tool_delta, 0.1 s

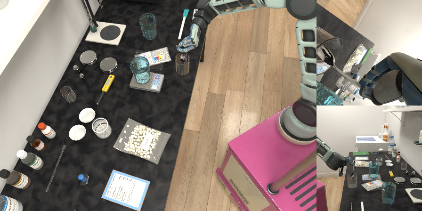R 14 880 787, -91 33 -24, 30 14 -94, 0, tips 13 34 104, 20 43 105, 6 44 104, -9 36 47, -18 35 42. Camera 1815, -8 87 49, 100 9 0

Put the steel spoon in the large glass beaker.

R530505507499500500500t503523488i496486493m498488493r500500500l500500500
